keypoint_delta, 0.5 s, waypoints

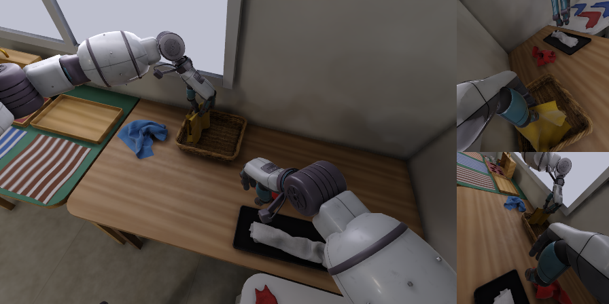R 113 585 277, 0 100 -1, -44 1 90, 31, tips 21 32 153, 30 84 155, 6 84 155. L -66 622 632, -7 100 2, -96 -7 27, 0, tips 21 -46 153, 31 -63 155, 6 -60 154. Base. Camera 777, 6 81 58, 100 -7 0

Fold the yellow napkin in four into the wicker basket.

R500500500502500496498500504t500500500i500499500 L517506495495500503495500503t501484495i499510496m500504498 B500500500
